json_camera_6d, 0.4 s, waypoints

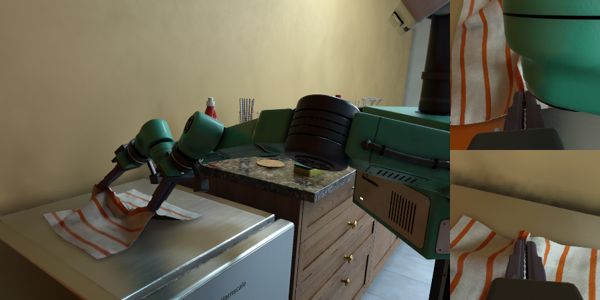R -328 92 990, -71 56 44, 44 -14 89, 2. L -164 128 843, -52 73 45, 66 1 75, 2. Camera 387, 4 -98 -22
{"right": {"position": [-0.328, 0.092, 0.990], "rotation": [-0.552, -0.820, 0.151, 0.443, -0.135, 0.886], "gripper": 0.002}, "left": {"position": [-0.164, 0.128, 0.843], "rotation": [-0.541, -0.684, 0.490, 0.663, 0.012, 0.749], "gripper": 0.002}}

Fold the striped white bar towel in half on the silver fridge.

{"right": {"position": [-0.283, 0.053, 0.994], "rotation": [-0.455, -0.843, 0.288, 0.612, -0.061, 0.788], "gripper": 0.004}, "left": {"position": [-0.190, 0.092, 0.827], "rotation": [-0.323, -0.645, 0.692, 0.767, 0.251, 0.591], "gripper": 0.004}}
